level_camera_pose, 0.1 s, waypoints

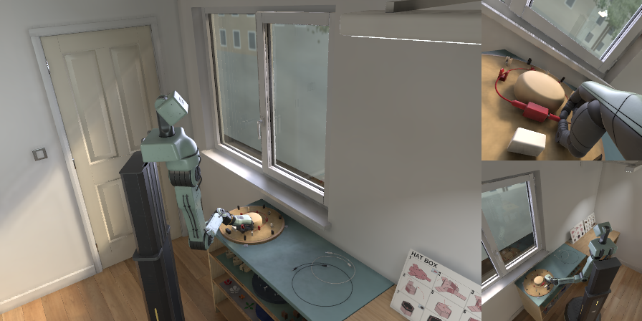R -43 1359 1950, 23 96 17, 91 -28 31, 0, tips 21 49 128, 26 61 130, 8 53 80, -13 49 72. Base. Camera 1381, -3 41 91, 100 6 0
R489840737523596517591472531000t500500500i500500500m500500500r500500500 B500500500

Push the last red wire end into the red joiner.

R489840739523596518591472532000t504515492i503487491m500500497r500501498
